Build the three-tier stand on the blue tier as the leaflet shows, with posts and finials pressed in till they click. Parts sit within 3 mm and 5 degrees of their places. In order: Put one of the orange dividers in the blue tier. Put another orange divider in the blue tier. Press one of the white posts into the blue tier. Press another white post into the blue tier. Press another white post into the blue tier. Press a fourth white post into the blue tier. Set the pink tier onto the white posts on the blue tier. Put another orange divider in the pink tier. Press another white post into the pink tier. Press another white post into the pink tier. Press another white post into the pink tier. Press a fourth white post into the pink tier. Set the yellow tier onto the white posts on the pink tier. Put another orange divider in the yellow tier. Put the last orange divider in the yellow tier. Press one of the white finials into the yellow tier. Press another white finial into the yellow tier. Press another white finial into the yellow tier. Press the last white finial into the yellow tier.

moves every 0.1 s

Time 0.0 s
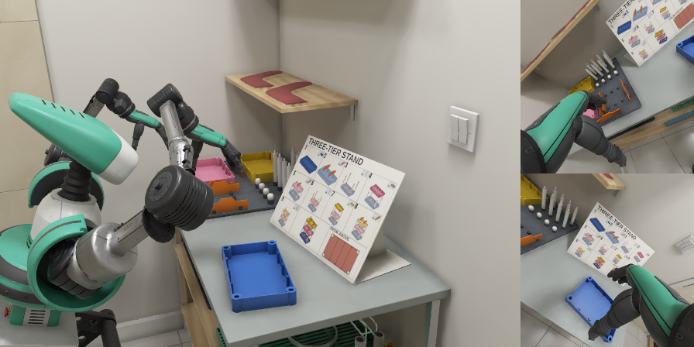C520 R465607544500600499592501539096t515488623i521606624m504606625r487607622l472604602e458586455 L410615622500600500408500461096t515512623i521394624m504394625r487393622l472396602e331624641

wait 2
Li501500500r500511501l500502501
Li502500500m501500500r500542494l502524507
Li502500500m502500500r502564467l506554496
Lr503551448l507561468
Lr502524456l504538454
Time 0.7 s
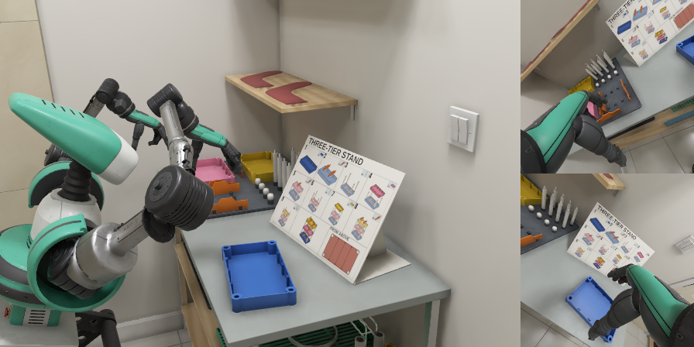C520 R465607544500600499592501539096t515488623i521606624m504606625r487607622l472604602e458586455 L410615622500600500408500461096t515512623i523394624m506394625r489457591l477450598e331624641

Lr501504479l502511463
Ll500500484
Lr500499495l501500495
Ll500500498
hold
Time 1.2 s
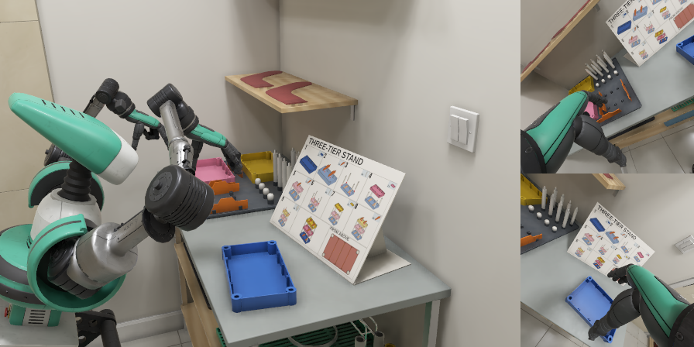C520 R465607544500600499592501539096t515488623i521606624m504606625r487607622l472604602e458586455 L410615622500600500408500461096t515512623i523394624m506394625r490460567l479461560e331624641

L501501501
L502502503500501500500
L502503504500502500500
L503504505501502500500
L504505505501503500500
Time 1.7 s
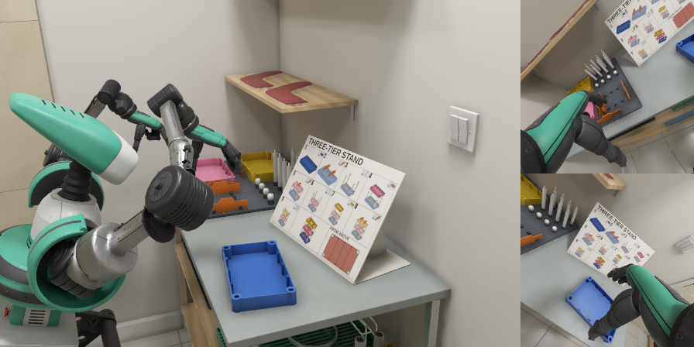C520 R465607544500600499592501539096t515488623i521606624m504606625r487607622l472604602e458586455 L411616623500600500407500463096t515512623i523394624m506394625r490460566l478461560e330625641

L505506506501503500500
L505507507500503500500e498506500
L506509508500504499500e498507500
Re501502501 L507510508501505499500e500511500
Re501500500 L508510508501506499500e501510501
